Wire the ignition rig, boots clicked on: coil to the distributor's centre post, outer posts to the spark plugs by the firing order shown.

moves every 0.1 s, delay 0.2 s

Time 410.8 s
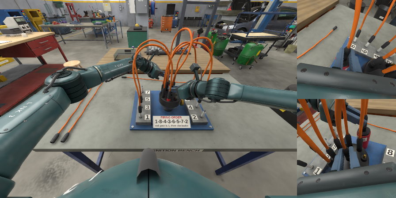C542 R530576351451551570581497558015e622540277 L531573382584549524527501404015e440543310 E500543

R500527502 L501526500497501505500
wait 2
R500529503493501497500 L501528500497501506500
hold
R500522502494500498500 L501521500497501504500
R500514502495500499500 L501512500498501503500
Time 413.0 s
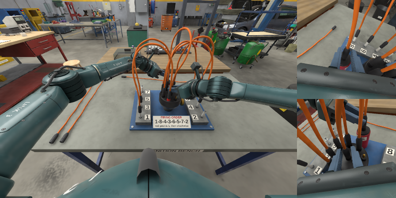C543 R531574349451553569581499558024e623538274 L529571380584549522526499403024e438541308 E500543

R518488481 L459485493e461489492
R520488483 L452484492e457492489
R521488486 L446484492
R522489488 L443485492499500501500
R520492490500499500500 L441489490498499503500
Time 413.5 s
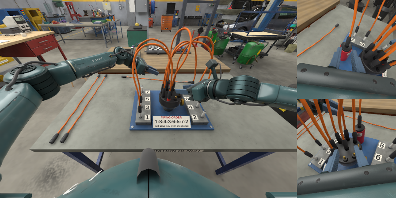C543 R539568339451552570581499558040e630536261 L510564376584549523526500403031e419537304 E500543

R516495491500498500500 L441493488497499505500
R510498492500497500500 L440498486496500508500
R504500493500496500500 L440503484495500511500e472485477
R499504494500495500500 L438506482494499514500e474484476
R496507495500495501500 L439508480494498515500
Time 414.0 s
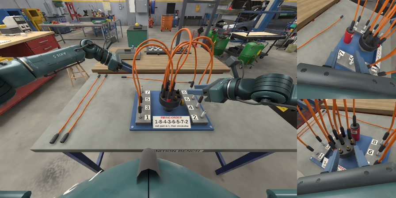C543 R549564333449552568580499560040e634536247 L478559370580556522527499404040e398533293 E500543

R494508495500495501500 L439510480494498515500
R493508495500494500500 L437510479493498516500
R493507494500494500500 L438509479493498516500
R493508494500495500500 L438509479493498516500
R493507494500495501500 L438509479493499516500e489493483
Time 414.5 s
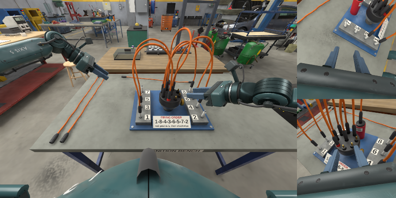C543 R547567330442552563573499568040e635536246 L444563359561577517532496405040e385527280 E500543

R493507494500494501500 L438509480493499516500e490494482
R494507494500494500500 L437508479494498516500e490497484
R493507494500495500500 L438508479494498516500e491498484
R493507493500495501500 L437508479493498516500
R493507493500494500500 L437508479493498516500
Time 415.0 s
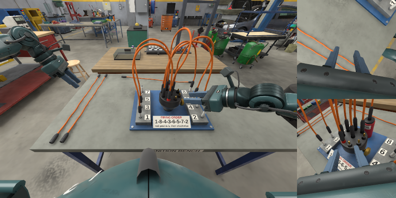C543 R543571327436551557566499575040e635537246 L411568347536593509536495407040e378524270 E500543

R494506493500494500500 L437507479493498516500
R493506493500495501500 L438507479494499516500
R494506493500495501500 L437506479494499516500
R493506493500494500500 L437506479494498516500
R493506494500494500500 L438506479493498516500e498500495
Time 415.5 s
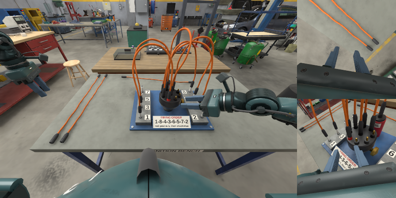C543 R539574323430550550558500581040e634538247 L376572336507600498541495409040e374525263 E500543

R493506494500495500500 L438505479493498516500e499499496
R493506493500495500500 L438504479494498516500e499499497
R493506492500494501500 L437505479494499516500
R494505493500495501500 L441505481494499515500
R495505495500496500500 L448504483495499514500
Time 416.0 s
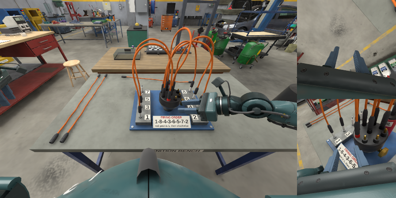C543 R536578320425550543549500587040e634538249 L342575324479597485546496412040e373525260 E500543

R495505495500496500500 L456502486496499512500
R497503496500496500500 L465502489497499509500
R498501498 L480501495498500506500
R499501499 L494500499
hold
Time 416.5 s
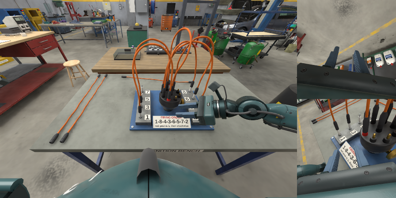C543 R533580317421550536542500591040e634539250 L316578314459588476549499413040e373527261 E500543

hold
hold
hold
L500501501
hold
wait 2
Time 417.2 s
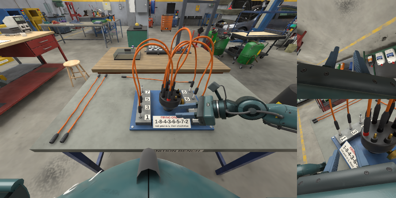C543 R533580316421550536541500591040e634539250 L314578314457587475549500413040e373528262 E500543

B500500499
B501500491
B503501478
B506501462
B508502448
B509502439
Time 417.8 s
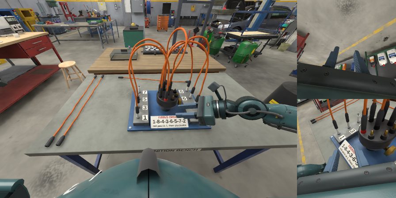C543 R533580316421550536542500591040e633539252 L314578314457587475549500413040e373528260 E500543

B510502433
B510502431
B509502432
B508502440
B507502450
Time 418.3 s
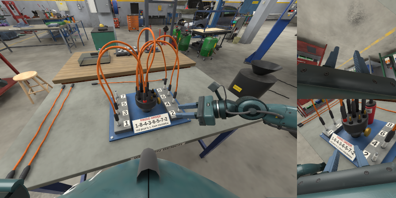C543 R533580316421550536542500591040e634539250 L314578314457587475549500413040e373528262 E500543

B506501462
B503501477
B501500490
B501501489
B503502476
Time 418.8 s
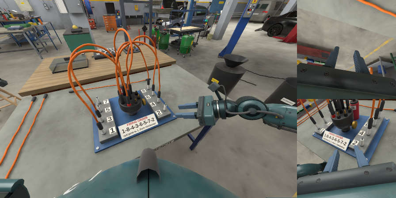C543 R533580316421550536542500591040e634539250 L314578314457587475549499413040e373528262 E500543

B504504459
B506504445
B507505436
B507505432
B507506432
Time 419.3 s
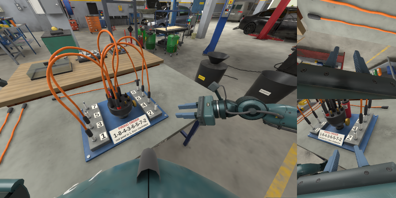C543 R533580316421550536542500591040e634539250 L314578314457587475549500413040e373528262 E500543

B506506434
B506505441
B505503453
B504502466
B502501481
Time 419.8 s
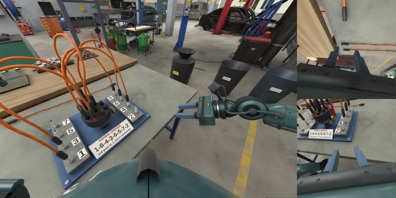C543 R533580316421550536542500591040e633539252 L314578314457587475549500413040e373528259 E500543

hold
hold
hold
hold
hold
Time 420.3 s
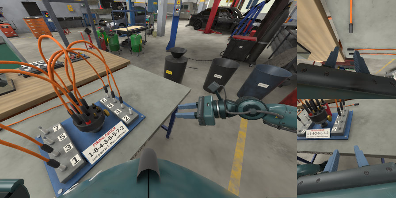C543 R533580316421550536541500591040e634539250 L314578314457587475549500413040e373528262 E500543

L500508500
L501517499
L502523499
L502526499
L502527499
L502526499
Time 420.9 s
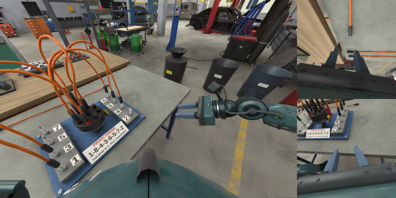C543 R533580316421550536541500591040e634539250 L315584314457587475549500413040e373530262 E500543

L501523499
L501519499
L501511500
hold
hold
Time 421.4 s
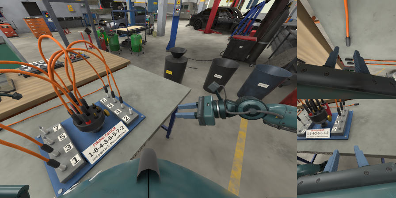C543 R533580316421550536541500591040e634539250 L315597313457587475549500413040e373534262 E500543

hold
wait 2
L499499499
hold
L500500499
hold
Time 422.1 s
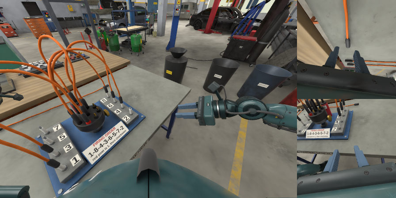C543 R533580316421550536541500591040e634539250 L315598313457587475549500413040e373534262 E500543

hold
L498506498500499500497
L496513497500497500500
L494518496500496500500
L493520495500497500500
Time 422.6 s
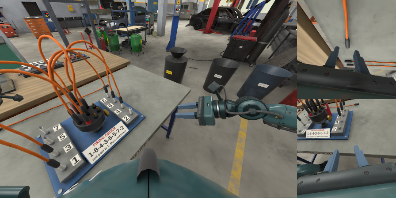C543 R533580316421550536541500591040e634539250 L315599313457587475550500414037e373534262 E500543

L493520494500498500500
L493518495
L494514496
L495511497
L496506498
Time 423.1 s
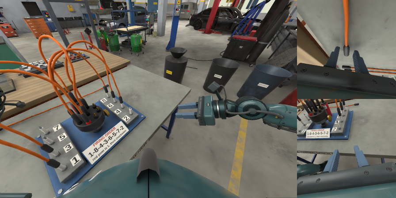C543 R533580316421550536541500591040e634539250 L311609310458587473554499416037e375539266 E500543

hold
L499501499500500500463
hold
hold
hold
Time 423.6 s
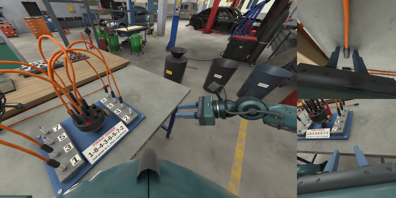C543 R533580316421550536542500591040e634539250 L310612309458587473554500416030e375541267 E500543

hold
hold
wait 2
L501490500500499500500
L503479501501499499500
L507469503504498497500
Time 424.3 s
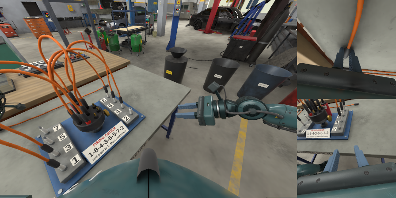C543 R533580316421550536541500591040e634539250 L310612309458587473554500416015e375541267 E500543

L513463506506497494500
L520457510509496491500
L525454513511494490500
L530452516514493488500
L534450519516492486500
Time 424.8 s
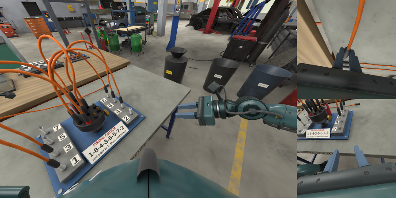C543 R533580316421550536541500591040e634539250 L316594312467592480558503418015e372533259 E500543

L536449519517492485500e498485489
L536450519516492485500e500487491
L536450520517492484500
L537450521518492484500
L538449522518492484500
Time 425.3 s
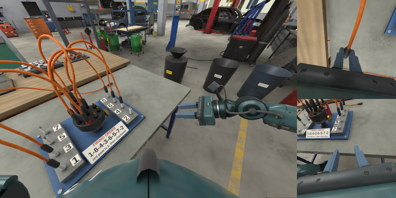C543 R533580316421550536541500591040e634539250 L334566322492600506570510429015e370526253 E500543

L539449522518492483500
L539450523519491483500
L538451522519491484500
L535453520518492484500
L532457518517493485500
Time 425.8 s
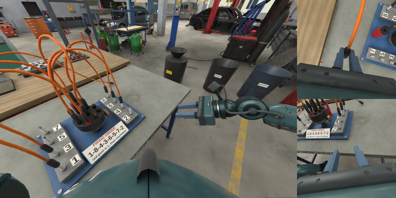C543 R533580316421550536541500591040e634539250 L354538333518590540583508445015e370523250 E500543

L527463516514494488500
L521470513511495490500
L513483508507497494500
L504495502
L500500500
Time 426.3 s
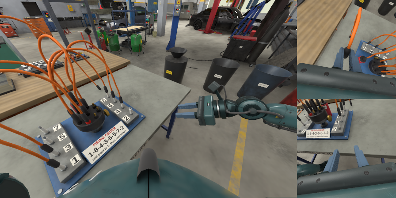C543 R533580316421550536541500591040e634539250 L369518342530571564590501456015e370523249 E500543

hold
hold
hold
hold
L500501501
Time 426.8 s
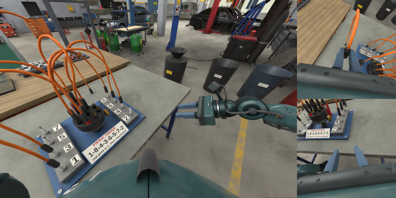C543 R533580316421550536541500591040e634539250 L372515343532567567591499458015e370523248 E500543

hold
hold
hold
hold
B499499504
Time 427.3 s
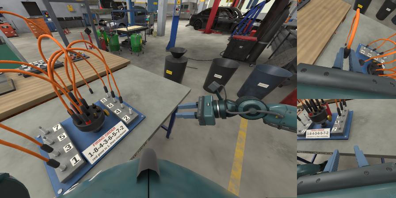C543 R533580316421550536541500591040e634539250 L372515343532567567591500458015e370523248 E500543

B498498515
B496496530
L499500499 B495494545
B493492557
B492490566
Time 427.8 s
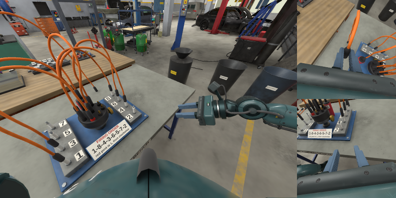C543 R533580316421550536541500591040e634539248 L372515343531567567591500458015e370523251 E500543

B491490570
B491490570
B492490566
B493491559
B495493547
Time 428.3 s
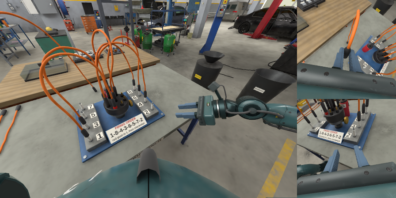C543 R533580316421550536541500591040e634539247 L371515343532567567591499458015e370523252 E500543

B496496533
B498498518
B499499509
B498499514
B495498529
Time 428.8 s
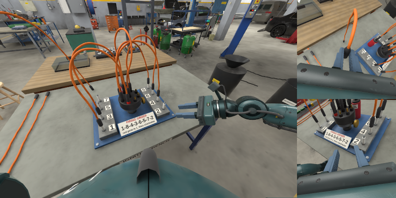C543 R533580316421550536541500591040e634539250 L371515343532567567591499458015e370523249 E500543

B492497544
B489497556
B488496565
B488495570
B488495568
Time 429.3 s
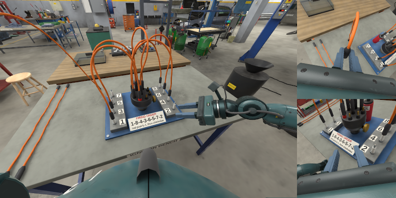C543 R533580316421550536541500591040e634539250 L371515343531567567591500458015e370523248 E500543

B488496565
B490496558
B492497548
B494498533
B496499518
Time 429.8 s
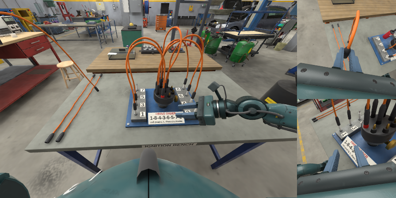C543 R533580316421550536541500591040e634539250 L371515343532567567591499458015e370523248 E500543

hold
hold
hold
hold
hold
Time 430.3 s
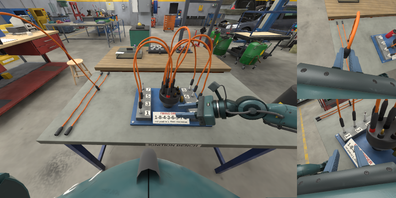C543 R533580316421550536541500591040e634539250 L372515343531567567591500458015e370523248 E500543

hold
hold
hold
hold
L502500499500501500500
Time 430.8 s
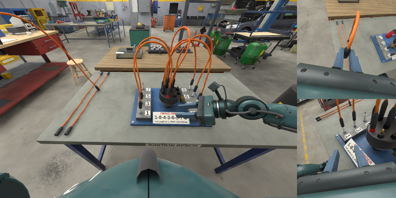C543 R533580316421550536541500591040e634539250 L371515343531567567591500458015e370523248 E500543

L510499493500505500500
L519499485500511500500
L526499479500515499500
L530499476500518499500
L534499472500520499500
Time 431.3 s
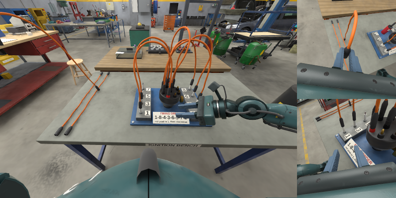C543 R533580316421550536541500591040e634539250 L377515339538567563586500448015e369524247 E500543

L538498469500522499500
L538498468500523499500
L538498468500523499500
L538498467500523499500
L538497467500523499500
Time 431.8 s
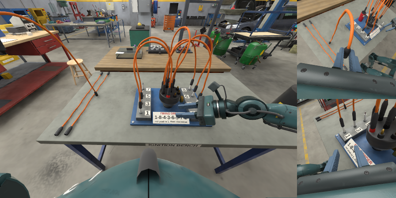C543 R533580316421550536541500591040e634539250 L394515324558567546563500422015e368527243 E500543

L535498469500521499500
L530498473500519499500
L526498477500517499500
L521499481500513500500
L512499489500507500500
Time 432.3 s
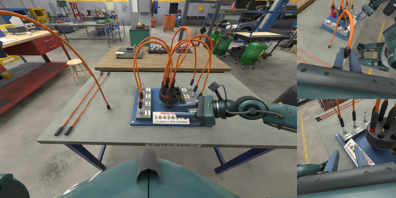C543 R533580316421550536541500591040e634539250 L413514307572567521527500404015e368528242 E500543

hold
L500500500
hold
hold
hold
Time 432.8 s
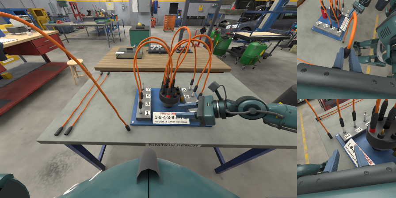C543 R533580316421550536541500591040e634539250 L419514302573567511515500401015e368528243 E500543

hold
hold
hold
hold
hold
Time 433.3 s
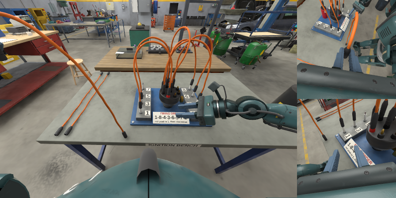C543 R533580316421550536541500591040e634539250 L419514302573567512516500401015e368528243 E500543

hold
hold
R488502502499500498500 L494500501500498500500
R475504503499500496500 L489500502499495500500
R464504502498499495500 L484500504499492500500
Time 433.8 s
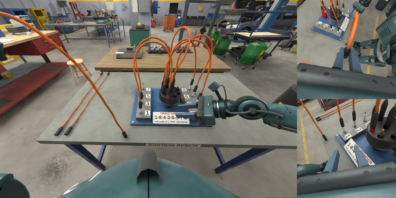C543 R532580317421550536542500591040e634539250 L419514302573567512516500401015e368528243 E500543

R458504499497499495500 L481500504500490500500
R452503496497500494500 L479500503501489500500
R448503492498500493500 L477500504500489500500
R446502488498500493500 L476500504500488500500
R448502487497500494500e451505549 L477500504500488500500
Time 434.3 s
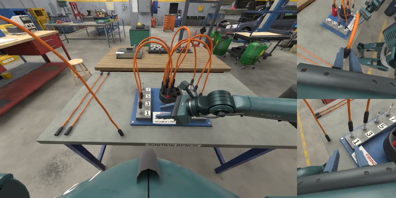C543 R509582316426560532539500592040e624540273 L409514304570567524532500405015e367530239 E500543

R451504488497499494500e448502543 L477501503500489500500
R454507491497499494504e447501536 L478504502500490500500
R457510496498499496500e450505527 L481507499500492500500
R462513502499499497500e457507519 L483509496500494500500
R469517506499500498500e465508513 L486512494500496500500
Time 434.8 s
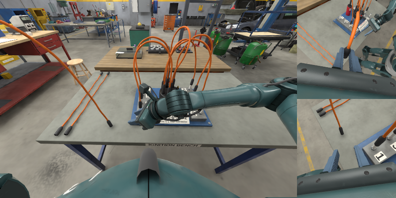C543 R482585310433569527538500592044e596542299 L397515306564567538551499414015e367532235 E500543

R474518508499500499500 L488514493
R480516509 L491512493
R486514508 L493510493
R493508505 L497507496
R497502501
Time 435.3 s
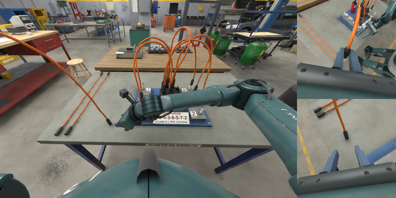C543 R467594314435572526538500593044e578547305 L390521302562567541555499417015e366537229 E500543

R500500500 L500500500
hold
hold
hold
L500499500
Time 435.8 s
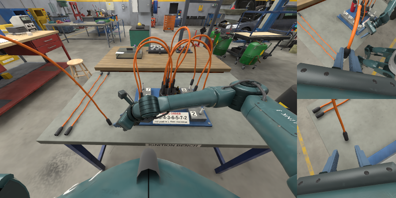C543 R466595314435571526538500593044e576549306 L389523302562567541555499417015e366538228 E500543

L501499500
hold
hold
hold
R499501501500500500494
R494504503500500501500
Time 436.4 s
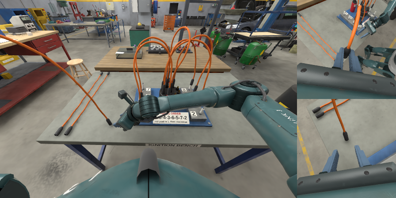C543 R466595314435571526538500593044e576549306 L390522302562567541555499417015e366538228 E500543

R488508505501500502500
R482511507501500503500
R479513509501500504500
R479513508501500504500
R480513508501500503500
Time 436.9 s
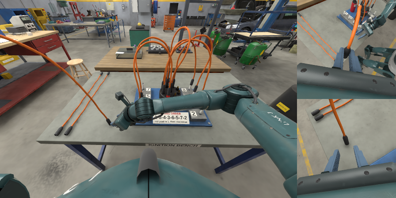C543 R460599317433569527538501593038e572552306 L390522302562567541555499417015e366538228 E500543

R481514508
R483514507e483506500
R487511505e487504500
R490509504e490505499
Re495503499 L500499500
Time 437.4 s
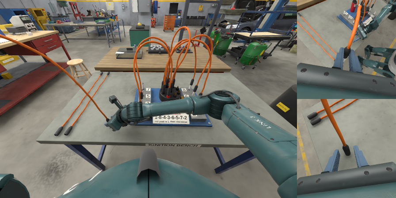C543 R450606321430566527537501593038e563559305 L390522302562567541555499417015e366538228 E500543

R499502501
R500500500
R500500500500500501462
hold
hold
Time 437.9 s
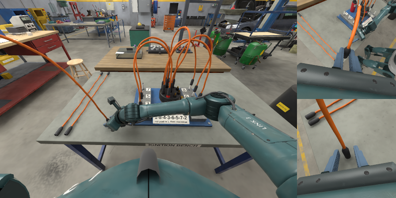C543 R448609322430566528537501593037e560560305 L389522302562567541555499417015e366538228 E500543

hold
hold
hold
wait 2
R506488496501503500500 L508504504501501499500
R513475492501506500500 L516508509501502498500
